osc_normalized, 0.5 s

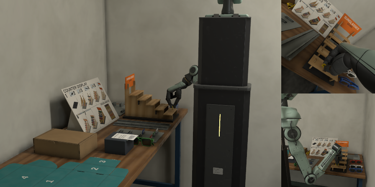R 360 344 94, 0 8 -100, 1 100 8, 0, tips 20 47 148, 31 63 150, 9 63 150, -13 51 68. Base. Camera -1828 -140 656, 93 30 -21, 30 -95 -1

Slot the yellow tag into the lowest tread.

[0.066, -0.002, -0.079, 0.000, 0.000, 0.000, 1.00, 0.000, 0.000, 0.000, 0.000, 0.000, 0.000, 0.000, 0.000, 0.000, 0.000, 0.000, 0.000, 0.000, 0.000, 0.000]
